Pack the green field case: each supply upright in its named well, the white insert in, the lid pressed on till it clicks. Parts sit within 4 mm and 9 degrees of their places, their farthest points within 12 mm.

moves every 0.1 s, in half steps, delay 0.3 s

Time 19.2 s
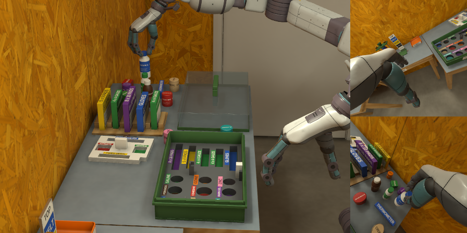C526 R467680772501600500405501469014t522540653i530574654m506576654e602642785 L565660504501600500600499504119t521514652i530370654m506370654e685656461

R513470391e498482496
R516492389500498500500e498490496
R516500387e494490494
R516506385498498500500e487488489
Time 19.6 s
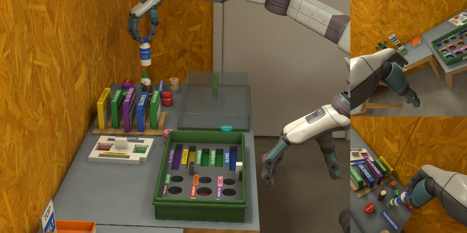C526 R469664757500600500405500469014t522540653i530574654m506576654e602635783 L565660504501600500600499504119t521514652i530370654m506370654e685656461

R516506387e485490487
R516506387500496500500e479490483
R516504387e475486478
R516504387e474486476
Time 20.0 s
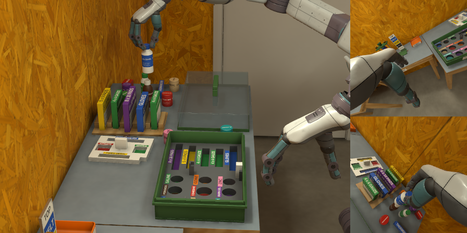C526 R472663735500600500405500468014t522540653i530574654m506576654e601632782 L566660504501600500600499504119t521514652i530370654m506370654e685656461

R516506387498498500500e472488474
R516506387e470484470
R514506387e464482464
R514504387500498500500e465482462
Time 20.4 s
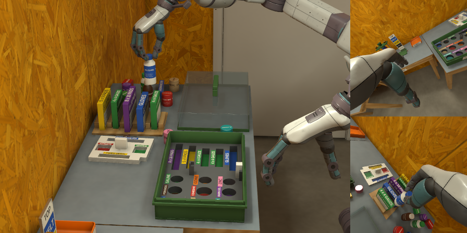C526 R476665708500600501406500466014t522540653i530574654m506576654e596630777 L565660504501600500600499504119t521514652i530370654m506370654e685656461

R516504387500496500500t502512497e463480457
R516506387e461482453
R516506387e461484451
R516506387498498502500e460480445
